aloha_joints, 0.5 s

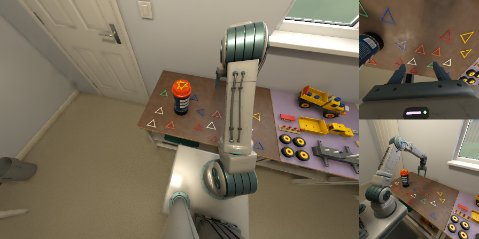R joints -22 41 -25 86 12 69 -26, 587 36 984, -21 -8 -97, 35 -94 0, 73. Torso joints 545. Base. Camera -13 166 1538, 47 12 -87, 24 -97 0
[-0.378, 0.717, -0.436, 1.495, 0.215, 1.208, -0.449, 0.67, 0.545, 0.000, 0.000, 0.000]

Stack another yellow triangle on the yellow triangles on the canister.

[-0.177, 0.853, -0.446, 1.450, 0.324, 1.046, -0.555, 0.67, 0.544, 0.000, 0.000, 0.000]
